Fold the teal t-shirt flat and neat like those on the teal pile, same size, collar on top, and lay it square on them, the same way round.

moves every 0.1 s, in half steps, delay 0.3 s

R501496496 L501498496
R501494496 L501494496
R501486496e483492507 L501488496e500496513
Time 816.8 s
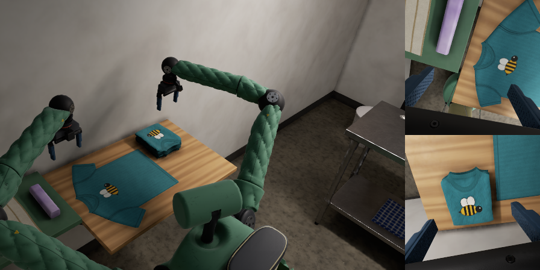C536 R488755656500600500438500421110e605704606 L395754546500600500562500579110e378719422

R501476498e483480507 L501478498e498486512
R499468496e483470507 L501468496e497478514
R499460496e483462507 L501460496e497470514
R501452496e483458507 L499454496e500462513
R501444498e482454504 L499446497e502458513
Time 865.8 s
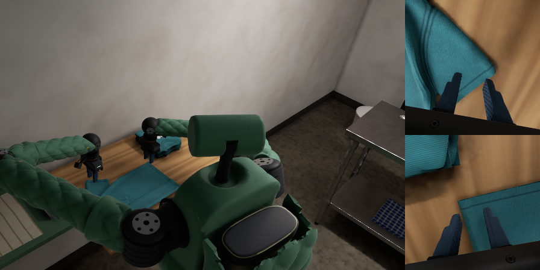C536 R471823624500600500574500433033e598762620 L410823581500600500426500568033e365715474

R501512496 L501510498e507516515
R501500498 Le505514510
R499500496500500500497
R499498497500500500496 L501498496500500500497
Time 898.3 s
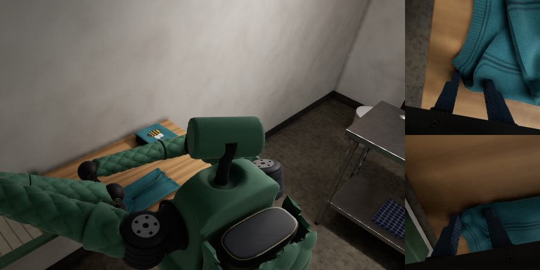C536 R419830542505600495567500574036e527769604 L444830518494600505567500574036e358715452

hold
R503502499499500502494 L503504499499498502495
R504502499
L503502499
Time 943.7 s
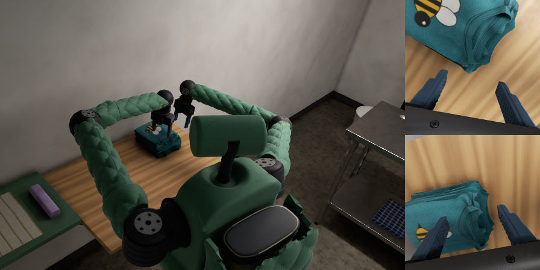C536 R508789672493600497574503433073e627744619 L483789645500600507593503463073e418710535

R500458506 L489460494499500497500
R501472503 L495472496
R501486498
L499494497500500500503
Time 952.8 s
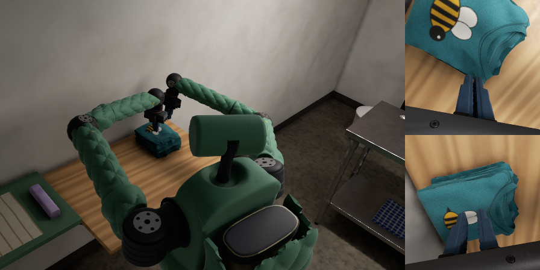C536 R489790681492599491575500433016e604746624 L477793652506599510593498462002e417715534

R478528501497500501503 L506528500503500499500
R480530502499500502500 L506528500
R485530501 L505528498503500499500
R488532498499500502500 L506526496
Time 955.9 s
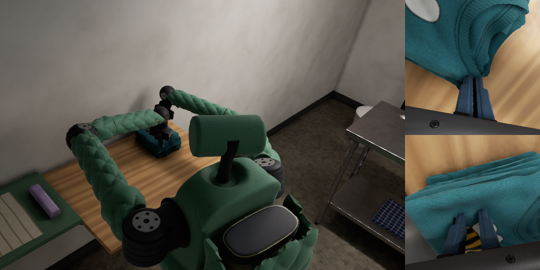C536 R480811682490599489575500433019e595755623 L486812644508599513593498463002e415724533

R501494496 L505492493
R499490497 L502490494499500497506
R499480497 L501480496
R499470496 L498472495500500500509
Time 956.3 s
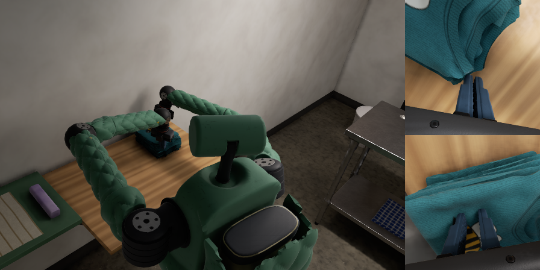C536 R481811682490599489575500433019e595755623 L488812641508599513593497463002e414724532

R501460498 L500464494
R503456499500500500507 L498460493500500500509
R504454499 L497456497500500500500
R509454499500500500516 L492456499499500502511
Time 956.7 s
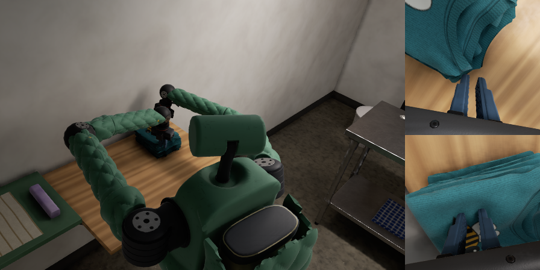C536 R481808682490599489575500433019e596754623 L488809641509599513593496463011e414722532

R513454500503500499500 L490456499
R517454500503500499528 L487456500497500501512
R520454497503500499500 L487456502497500501500
R525454496503500497517e505478504 L484456503497500503512
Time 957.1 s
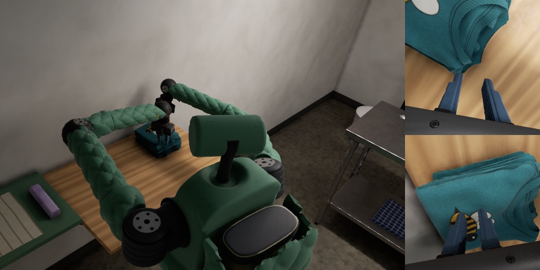C536 R481801683490599489575500433019e597751624 L488802641509599513593497463030e413718531

R529456495e505480504 L485456501
R529456495503500497510 L485456501497500503510
R527458495503500497500 L484458503
R525460494503500497510 L484460503497500503511
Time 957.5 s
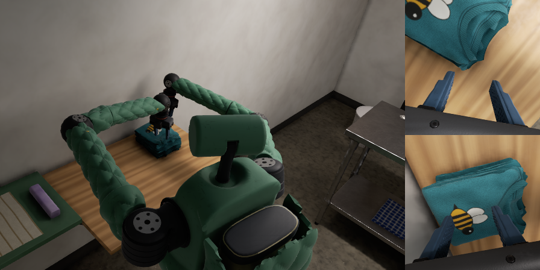C536 R486791683491599491575500433059e601746625 L485792642507599511593498463055e412713531

R525462494 L482460502
R526462492501500498509 L482458504499500502510
R529462491503500499500 L481460506499500502500
R529462489503500497507 L481460506499500502508
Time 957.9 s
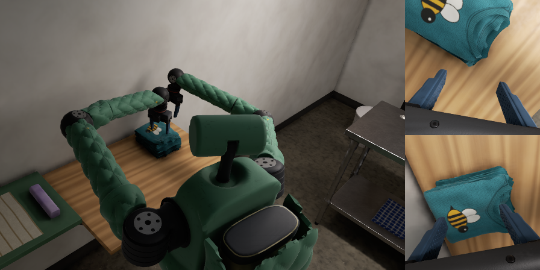C536 R491784683493599493575500433078e606742625 L482785642505599509593498463075e412708530

R529464489 L483464505497500501500
R524470492 L482470502497500501503
R520478492 L487478502
R512484491501500498500 L489482500
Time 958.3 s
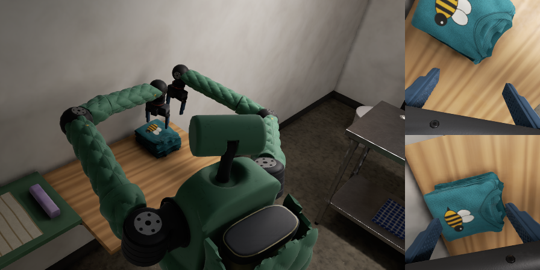C536 R498776682495600494575500433095e611740624 L478776644504600508593499463094e412704530

R506490494 L494488500
R501494496500500500503
hold
hold
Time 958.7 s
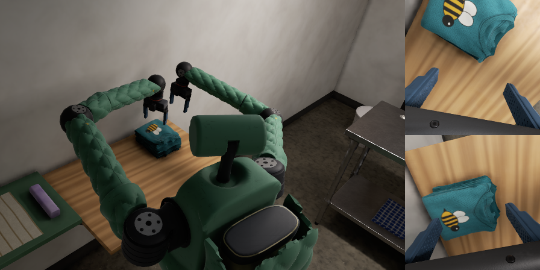C536 R502772681495600495575500433095e615738624 L475772645503600506593499463097e412702530

hold
hold
R506490494 L503490491
R513484492500500500503 L505484485500500500504
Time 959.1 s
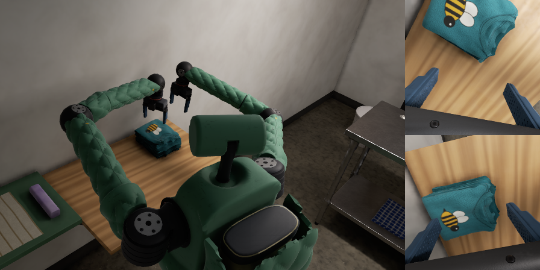C536 R502771680495600495575500433098e615738624 L475771646503600506593499463097e412702530

R520474490 L509476475
R524470487500500500503 L513472469500500500506e504492501
R527468484 L514468467e503486499
R529468485 L514466467500500500503e504490501
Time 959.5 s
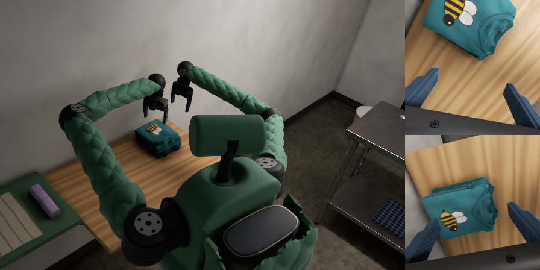C536 R504770680495600495574500433101e617737623 L475770645503600506593499463097e412701529

R528466486e513484498 L513466469
R528466486500500500505e509488499 L513468469
R528466486e511490498 L513468469
R526470486e507496498 L513468469500500500504
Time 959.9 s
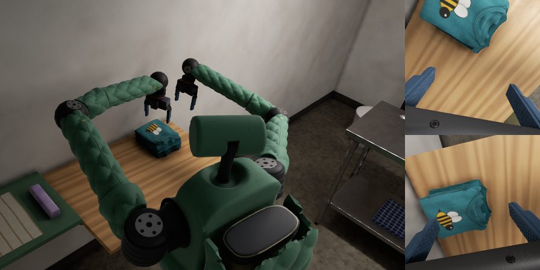C536 R510764677495600495574500433104e622736622 L478764638503600506593500463106e409696527

R521474488 L512476472
R516480491 L507480479
R506488494
hold
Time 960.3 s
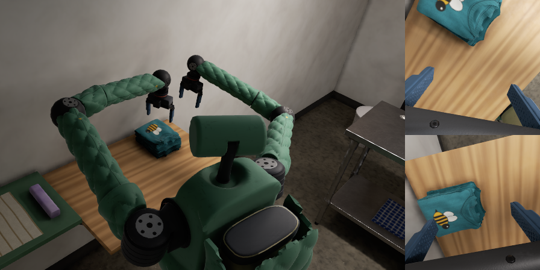C536 R515759676495600495574500433109e627732621 L481759633503600507593500463110e407692524

R499496497
hold
hold
hold
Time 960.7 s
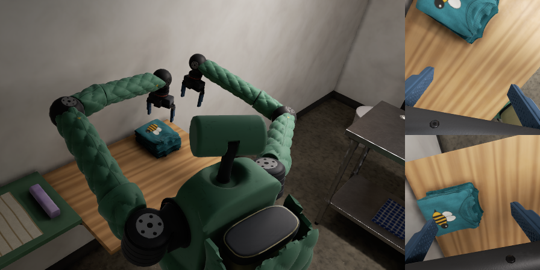C536 R517756675495600495574500433109e629732621 L482756631503600506593500463110e406691523

hold
L499496496
hold
hold
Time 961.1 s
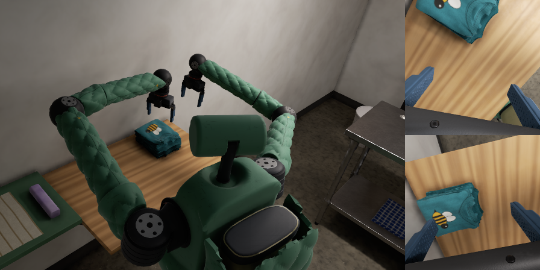C536 R517756675495600495574500433109e629732621 L482756630503600506593500463110e406691523

hold
hold
hold
hold
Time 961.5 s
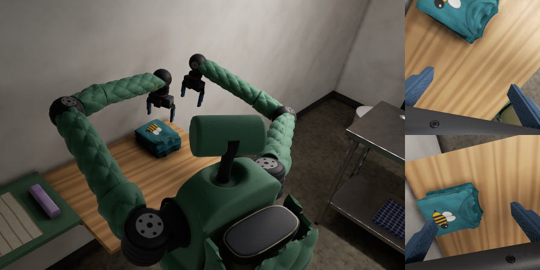C536 R517756675495600495574500433109e629732621 L482756630503600506593500463110e406691523

hold
hold
hold
hold
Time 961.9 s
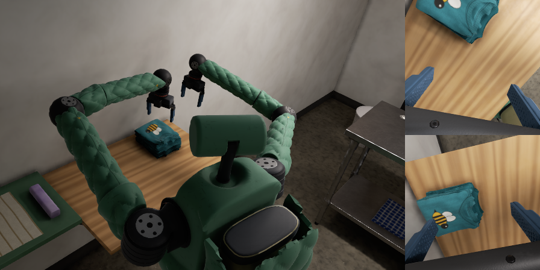C536 R517756675495600495574500433109e629732621 L482756630503600506593500463110e406691523

done
